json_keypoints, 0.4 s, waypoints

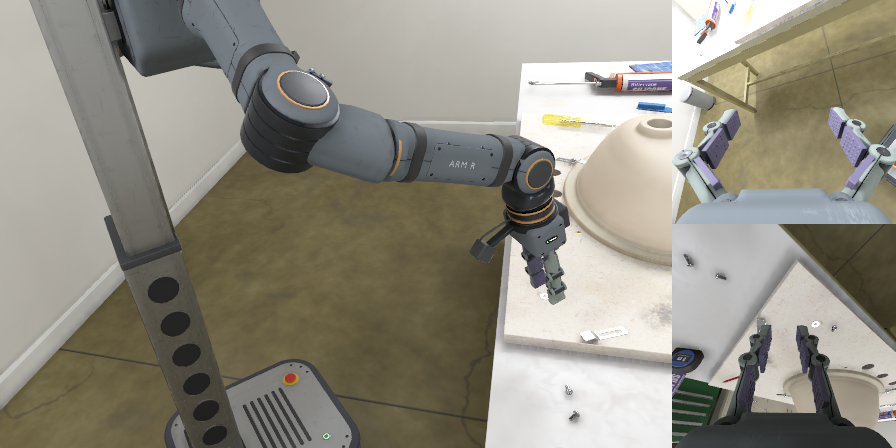R 403 -544 117, 25 -5 -97, 16 99 -1, 32. L 440 268 181, 72 -40 -57, -67 -63 -39, 106. Camera -148 -1025 694, 34 77 -53, 88 -47 -11
{"right": {"points": [372.8, -537.8, 232.6, 399.0, -569.6, 116.9, 407.4, -517.9, 116.5]}, "left": {"points": [354.4, 315.9, 249.3, 398.1, 227.9, 155.9, 482.4, 307.3, 205.6]}}

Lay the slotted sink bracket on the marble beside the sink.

{"right": {"points": [383.3, -581.8, 170.3, 430.6, -623.7, 65.0, 446.4, -573.9, 65.3]}, "left": {"points": [354.6, 316.1, 248.8, 398.5, 228.1, 155.6, 482.7, 307.4, 205.4]}}
